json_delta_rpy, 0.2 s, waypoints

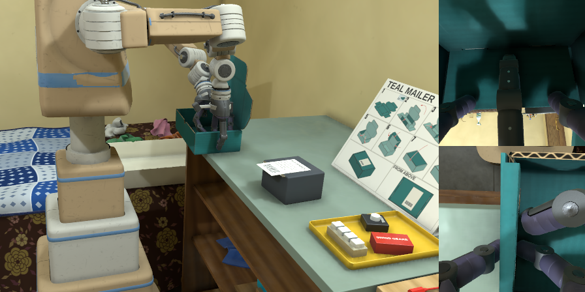R 385 -60 849, 0 0 -100, 1 100 0, 5, tips 0 -11 144, 0 10 145. L 387 -43 890, -1 -82 -57, 100 -2 0, 70, tips 0 43 146, 0 -43 146. Base. Camera -111 -1331 1336, 35 87 -34, 94 -35 5

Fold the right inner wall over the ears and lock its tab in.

{"right": {"position": {"x": -0.1, "y": 1.6, "z": -1.1}, "rotation": {"roll": 0.6, "pitch": 0.0, "yaw": 0.0}, "grip": 0.01, "thumb": {"thumb_x": 0.0, "thumb_y": 6.5, "thumb_z": -3.0}, "index": {"index_x": 0.0, "index_y": -4.4, "index_z": -2.3}}, "left": {"position": {"x": 0.1, "y": -0.6, "z": -1.0}, "rotation": {"roll": 0.2, "pitch": -0.2, "yaw": 0.0}, "grip": 0.55, "thumb": {"thumb_x": 0.0, "thumb_y": -0.5, "thumb_z": 0.1}, "index": {"index_x": 0.0, "index_y": -0.6, "index_z": 1.3}}, "base": {"forward": 0.2, "left": 0.6, "turn_left": 0.0}}
